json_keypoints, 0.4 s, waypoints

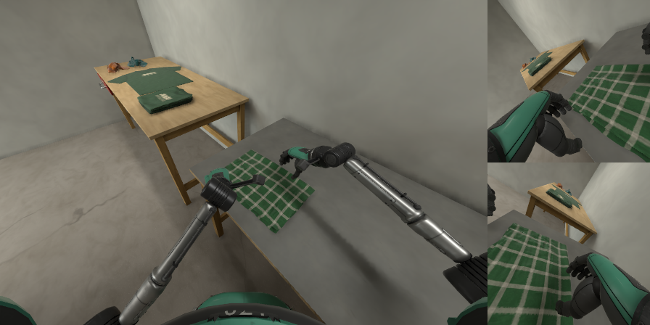R 540 -174 104, 10 14 -99, 89 42 15, 57, tips 15 11 125, 21 83 125, 4 83 125, -13 83 122, -28 86 109. L 449 61 102, 19 -5 -98, -94 -29 -17, 57, tips 15 -11 125, 21 -83 125, 4 -83 126, -12 -83 122, -27 -86 109. Base. Head 0 42. Camera 107 0 577, 70 0 -71, 0 -100 0
{"right": {"points": [528.2, -191.0, 222.1, 505.6, -190.8, 98.1, 574.8, -157.9, 109.7], "thumb": [14.8, 10.6, 124.6], "index": [20.6, 83.1, 125.3], "middle": [3.9, 83.0, 125.1], "ring": [-12.5, 83.5, 121.8], "little": [-27.9, 85.8, 109.4]}, "left": {"points": [426.6, 67.1, 219.5, 413.0, 49.5, 95.4, 485.8, 72.1, 108.3], "thumb": [15.0, -10.6, 124.5], "index": [21.2, -82.7, 125.4], "middle": [4.0, -83.0, 125.6], "ring": [-12.4, -83.5, 121.8], "little": [-27.4, -86.1, 109.3]}, "base": [0.0, 0.0, 0.000], "head": [0.001, 0.733]}

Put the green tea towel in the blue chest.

{"right": {"points": [604.0, -164.8, 193.4, 565.8, -172.1, 73.3, 624.5, -121.2, 76.8], "thumb": [14.8, 11.2, 124.6], "index": [20.6, 82.5, 125.3], "middle": [3.9, 83.2, 125.2], "ring": [-12.5, 82.9, 121.8], "little": [-27.7, 84.9, 109.4]}, "left": {"points": [475.8, -2.2, 192.3, 460.5, -37.5, 72.1, 522.5, 9.0, 75.7], "thumb": [15.0, -11.3, 124.5], "index": [21.1, -82.2, 126.0], "middle": [4.0, -83.2, 125.6], "ring": [-12.4, -83.7, 121.8], "little": [-27.3, -86.1, 109.3]}, "base": [0.1, 0.1, 0.000], "head": [-0.001, 0.733]}
